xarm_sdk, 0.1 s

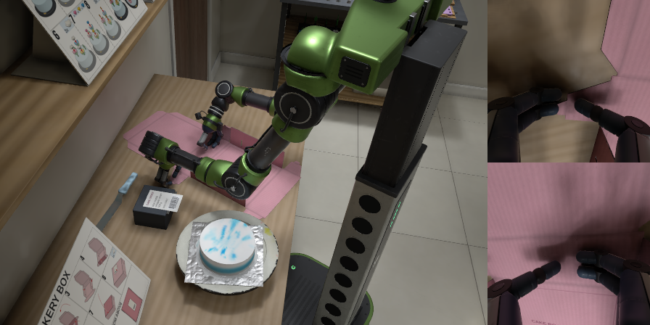R 569 -49 4, 0 19 -98, -1 -98 -19, 20, tips 0 -19 129, 12 18 130, -12 18 130. L 569 171 0, 0 -2 -100, -1 -100 2, 18, tips 0 16 128, 12 -18 130, -12 -20 131. Base. Camera -281 1068 1221, 38 -63 -68, -83 -56 5
right.set_servo_cartesian([569.3, -48.6, 4.3, -169.1, -0.1, -0.5])
right.set_gripper_position(135)
right.move_thumb(0.0, -19.1, 129.2)
right.move_index(11.5, 18.1, 130.4)
right.move_middle(-11.5, 18.0, 130.3)
left.set_servo_cartesian([569.4, 171.4, 0.4, 178.6, -0.1, -0.5])
left.set_gripper_position(120)
left.move_thumb(0.0, 16.0, 127.5)
left.move_index(11.5, -17.5, 130.2)
left.move_middle(-11.5, -20.2, 130.8)
base.move(0.0, 0.0, 0.0)

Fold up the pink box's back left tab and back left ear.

right.set_servo_cartesian([567.2, -48.7, -6.8, -168.4, 0.3, -0.3])
right.set_gripper_position(185)
right.move_thumb(0.0, -19.8, 129.0)
right.move_index(11.5, 23.6, 135.1)
right.move_middle(-11.5, 26.9, 136.2)
left.set_servo_cartesian([569.1, 167.7, -2.3, 183.1, -0.1, -0.5])
left.set_gripper_position(149)
left.move_thumb(0.0, 22.0, 131.5)
left.move_index(11.5, -17.8, 130.3)
left.move_middle(-11.5, -16.9, 130.1)
base.move(0.0, -0.2, 0.0)
